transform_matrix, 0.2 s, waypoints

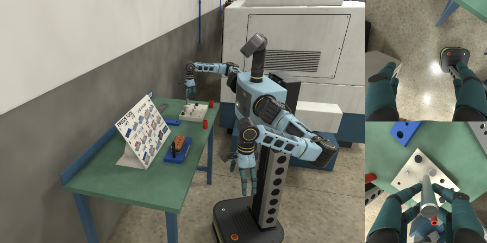R 303 -530 1025, 1 -2 -100, 28 -96 2, 14, tips 19 -13 131, 19 17 132, -19 6 128, -19 -6 128. L 299 480 1081, 0 0 -100, 0 -100 0, 112, tips 19 66 131, 19 -66 131, -19 -66 131, -19 66 131. Base. Camera 635 1180 1738, -14 -87 -47, -98 17 -3
right matrix: 0.959 0.285 0.008 0.303 0.285 -0.958 -0.023 -0.530 0.001 0.024 -1.000 1.025; gripper: 0.014; thumb: 0.019 -0.013 0.131; index: 0.019 0.017 0.132; middle: -0.019 0.006 0.128; ring: -0.019 -0.006 0.128
left matrix: 1.000 0.000 -0.002 0.299 0.000 -1.000 0.002 0.480 -0.002 -0.002 -1.000 1.081; gripper: 0.112; thumb: 0.019 0.066 0.131; index: 0.019 -0.066 0.131; middle: -0.019 -0.066 0.131; ring: -0.019 0.066 0.131
base: 0.000 0.000 0.000

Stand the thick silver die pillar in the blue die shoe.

right matrix: 0.920 0.391 0.009 0.322 0.391 -0.920 -0.009 -0.462 0.005 0.012 -1.000 1.022; gripper: 0.000; thumb: 0.019 0.001 0.125; index: 0.019 -0.005 0.122; middle: -0.019 -0.003 0.123; ring: -0.019 0.003 0.123
left matrix: 1.000 0.000 -0.002 0.299 0.000 -1.000 0.000 0.480 -0.002 0.000 -1.000 1.081
